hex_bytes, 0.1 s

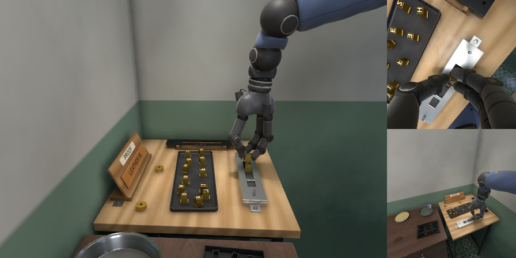R 148 343 702, -11 99 0, 90 10 43, 4, tips 0 -15 176, 15 9 176, -15 15 178. Base. Camera 406, -1 36 93, 100 1 0

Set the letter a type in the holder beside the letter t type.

7FE7FF80F800800800FFF8008008008008008008008008008008017FD
